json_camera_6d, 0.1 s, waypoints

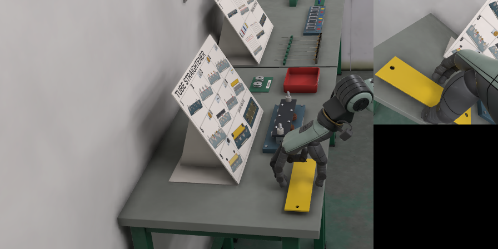R 288 138 1569, 10 89 44, -96 -3 28, 69, tips 19 12 149, 31 100 150, 8 100 150, -13 49 79. Base. Camera 1749, -11 -88 -46
{"arm": {"position": [0.288, 0.138, 1.569], "rotation": [-0.258, 0.452, -0.854, -0.961, -0.028, 0.275], "gripper": 0.069, "thumb": [0.019, 0.012, 0.149], "index": [0.031, 0.100, 0.150], "middle": [0.008, 0.100, 0.150], "ring": [-0.013, 0.049, 0.079]}, "base": [0.000, 0.000, 0.000]}

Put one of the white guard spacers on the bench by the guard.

{"arm": {"position": [0.286, 0.118, 1.563], "rotation": [-0.257, 0.458, -0.851, -0.961, -0.027, 0.275], "gripper": 0.065, "thumb": [0.019, 0.015, 0.149], "index": [0.031, 0.097, 0.150], "middle": [0.008, 0.097, 0.150], "ring": [-0.013, 0.049, 0.079]}, "base": [0.000, 0.000, 0.000]}
